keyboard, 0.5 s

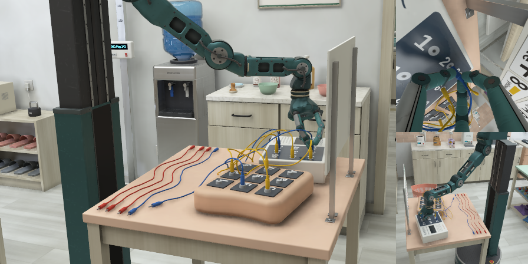R 339 439 1571, 14 76 -64, 17 -65 -74, 7, tips 0 -21 152, 7 4 152, -6 3 152. Base. Camera 552, -1 24 97, 100 4 0

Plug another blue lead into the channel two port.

> f1 x3 thumb 0 1 -1 index -1 -1 -1 middle 1 -1 -1
